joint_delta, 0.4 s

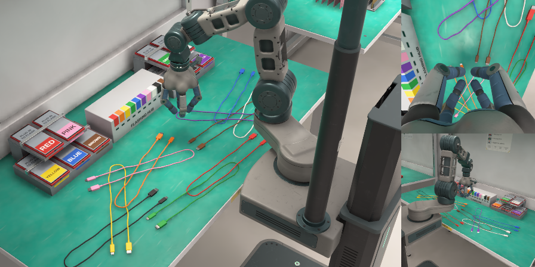R joints 28 -43 2 125 0 54 -119, 490 -1 129, 0 0 -100, -69 72 0, 24, tips 0 -21 158, 21 0 157, 0 21 157, -21 0 158. Torso joints 559. Base. Camera -368 1107 1201, 44 -63 -64, -82 -58 0

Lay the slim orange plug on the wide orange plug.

R474489557500498439482501t500500500i500500500m500500500r500500500 B500500500
